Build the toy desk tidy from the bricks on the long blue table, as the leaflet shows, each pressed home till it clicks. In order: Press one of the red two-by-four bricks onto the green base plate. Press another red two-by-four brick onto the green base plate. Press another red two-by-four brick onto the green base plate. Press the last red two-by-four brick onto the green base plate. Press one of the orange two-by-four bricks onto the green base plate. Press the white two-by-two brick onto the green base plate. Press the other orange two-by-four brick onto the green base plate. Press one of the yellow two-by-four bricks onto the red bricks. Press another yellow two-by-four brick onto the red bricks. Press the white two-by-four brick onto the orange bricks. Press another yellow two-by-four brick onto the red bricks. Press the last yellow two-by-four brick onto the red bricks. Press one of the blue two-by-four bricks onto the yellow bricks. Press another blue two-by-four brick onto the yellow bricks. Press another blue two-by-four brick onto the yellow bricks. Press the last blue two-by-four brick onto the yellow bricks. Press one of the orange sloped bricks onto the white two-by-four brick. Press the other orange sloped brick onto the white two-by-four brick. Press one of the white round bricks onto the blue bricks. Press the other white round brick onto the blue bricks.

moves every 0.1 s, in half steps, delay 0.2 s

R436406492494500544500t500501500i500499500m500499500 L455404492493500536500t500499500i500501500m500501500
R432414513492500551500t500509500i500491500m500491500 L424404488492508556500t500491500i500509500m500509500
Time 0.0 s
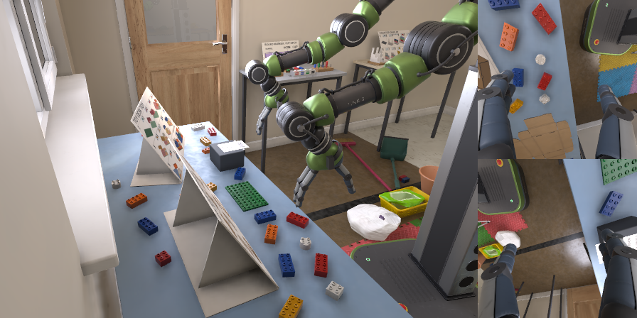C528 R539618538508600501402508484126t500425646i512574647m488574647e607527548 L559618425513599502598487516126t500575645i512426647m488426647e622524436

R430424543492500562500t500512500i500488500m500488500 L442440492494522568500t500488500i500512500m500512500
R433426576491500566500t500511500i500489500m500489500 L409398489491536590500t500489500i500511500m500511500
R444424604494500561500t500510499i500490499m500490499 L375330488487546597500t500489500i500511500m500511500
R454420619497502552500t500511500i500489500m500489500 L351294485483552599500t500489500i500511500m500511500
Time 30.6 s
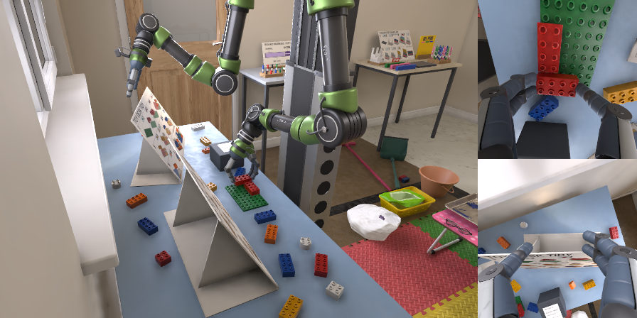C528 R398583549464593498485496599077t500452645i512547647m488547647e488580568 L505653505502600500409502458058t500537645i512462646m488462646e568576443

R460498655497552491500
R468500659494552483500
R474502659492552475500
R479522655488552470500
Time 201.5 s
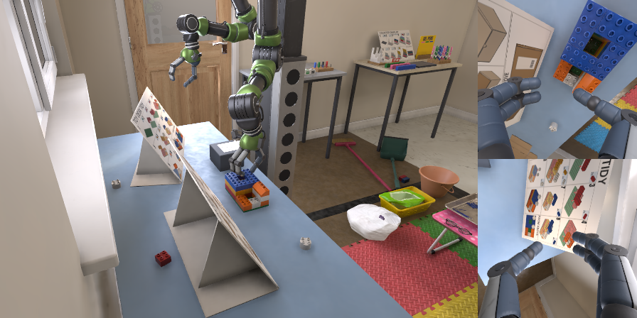C528 R436588598456584468423446465046t500468646i512531647m488532647e516541661 L505631474483597482565525572044t500531629i512470630m488470631e528554552

L370412521498454530500
L376404526500446532500
L377400525506440530500
L378398521510436528500
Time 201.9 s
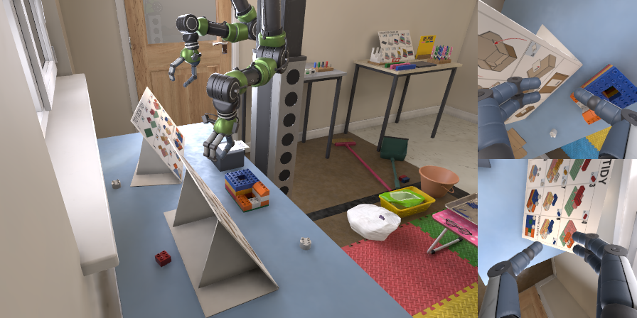C528 R436588598456584468423446465046t500468646i512531647m488532647e516541661 L482617475474593473541536584045t500532630i512470630m488469631e533554550

L373404512515434525500
L366416504520436521500
L356444492526446514500
L349476484528460507500
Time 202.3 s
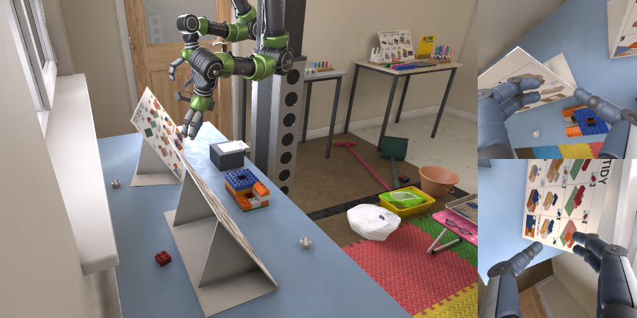C528 R437588599456584468423446465046t500468646i512531647m488532647e516541661 L462601478471590466503536593045t500532630i512470630m488469631e534555544

L352520481526480502500
L358554481521498499500
L368582486511512502500
L378594491504518505500
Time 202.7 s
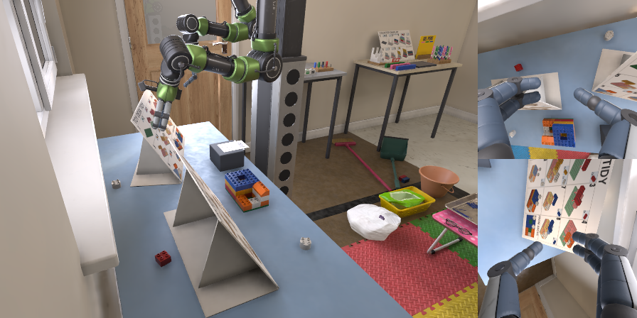C528 R436588599456584468423446465046t500468646i512531647m488532647e516541661 L438595477475593472477523595045t500532630i512469630m488469631e521557529

L400590498498518507500
L424574501496514508500
L454546503496510508500
hold
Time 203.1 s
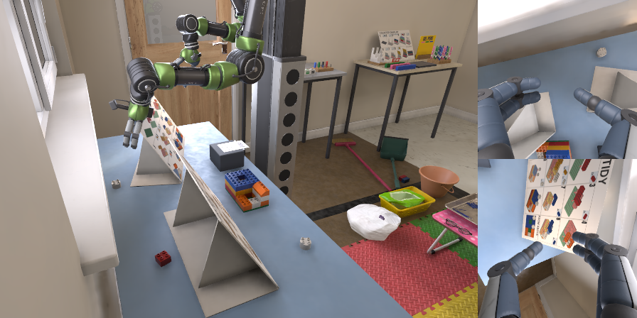C528 R436588598456584468423447465046t500468646i512531647m488532647e516541661 L417610475473594478484518597045t500532630i512469630m488469631e506555519

hold
hold
hold
hold
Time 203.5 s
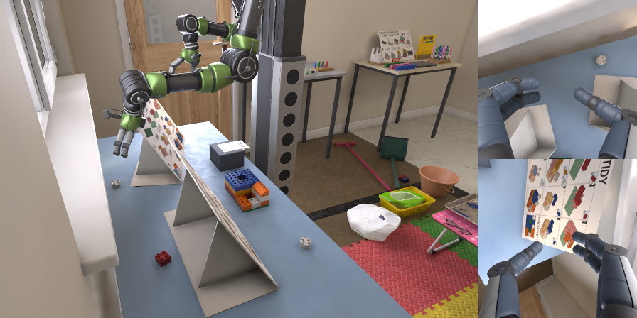C528 R436588598456584468423447465046t500468646i512531647m488532647e516541661 L411615475469593478488519597045t500532630i512469630m488469631e502554517

R501504502 L500504500
R501514502e502514499 L500514500e500516500
R503532501e502532499 L503532501e500534500
R503550501e500548500 L503550501e500548500
